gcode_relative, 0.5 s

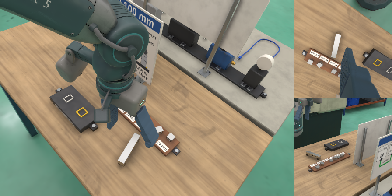R 476 -237 293, 0 0 -100, 0 100 0, 90. Camera 246 -391 742, 59 22 -78, 49 -86 12

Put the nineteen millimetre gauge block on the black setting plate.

G91 G1 X16.2 Y-4.5 Z-13.5 A0.8 B-0.1 C3.8 S44.1
